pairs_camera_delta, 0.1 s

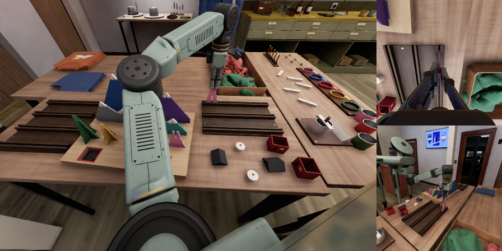R 120 -191 631, 0 68 73, 5 -73 68, 5. Base. Camera 1308, 0 -68 -73

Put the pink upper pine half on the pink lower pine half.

position x=-11 y=-10 z=-37 rotation rx=+0.0 ry=+4.5 rz=+4.8 grip=-5 | base forward=+0 left=+0 turn_left=+0.0
